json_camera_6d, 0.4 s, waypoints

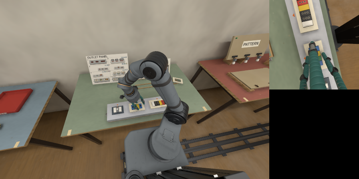R 39 128 761, 34 54 77, 61 50 -62, 63. Base. Camera 761, 0 -63 -78
{"arm": {"position": [0.039, 0.128, 0.761], "rotation": [0.720, -0.675, 0.163, 0.607, 0.498, -0.619], "gripper": 0.063}, "base": [0.000, 0.000, 0.000]}

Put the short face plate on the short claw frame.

{"arm": {"position": [0.040, 0.112, 0.740], "rotation": [0.716, -0.679, 0.159, 0.608, 0.496, -0.620], "gripper": 0.063}, "base": [0.000, 0.000, 0.000]}
